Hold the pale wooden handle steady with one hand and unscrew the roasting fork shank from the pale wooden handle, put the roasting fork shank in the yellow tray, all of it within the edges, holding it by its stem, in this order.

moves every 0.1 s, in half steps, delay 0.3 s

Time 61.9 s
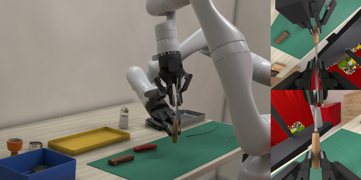C510 R540600617543540419410525464018e571526694 L538571603515595471599487510013e547478552

L507500495506580545500
L509498495507578541487
L506500497506562533500
L506500497503540521500
L502500498501508504500
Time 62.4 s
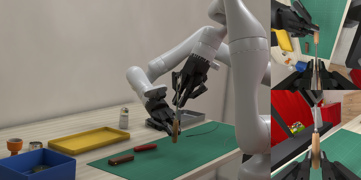C510 R540600617543540419410525464018e571526694 L540571603457589488574527439013e566468541

L500498500500478488500
L497500504497450473500
L496500503495432463500e468522560
L494500503495424459500e457528563
L492500503496422457500
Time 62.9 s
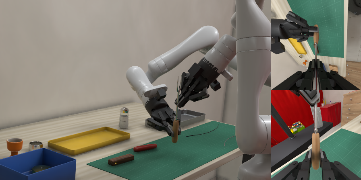C510 R540599617543540419410525464018e571526694 L541571602445583501554537425005e570466535

L492500503496420457500
L492502501496418457500
L492502501494418455500
L492502499494418455500
L492502499496418457500
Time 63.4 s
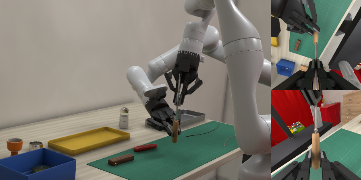C510 R540599617543540419410525465018e571526694 L539571603490596473598505480005e557473550

L492502497496418457500
L493502495496418455500
L495504495494418455500
L497502496494418455500
L497502496494416455500
